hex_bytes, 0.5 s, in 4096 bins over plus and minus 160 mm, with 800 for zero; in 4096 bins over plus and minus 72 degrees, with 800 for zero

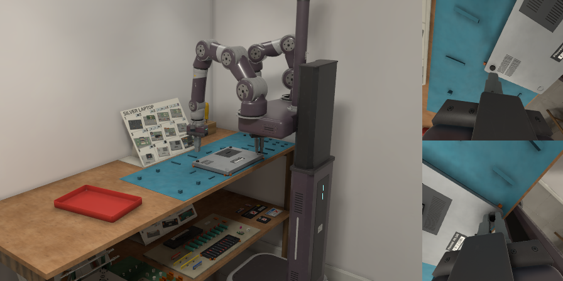R 245 737 2207, 1 100 -1, 99 -1 12, 14. L -69 695 2095, 0 100 1, 92 1 -39, 0. Base. Camera 785, 0 30 95, 100 0 0

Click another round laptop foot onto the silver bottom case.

7FC7FA859800800800FFE800800800800800800FFF800800800
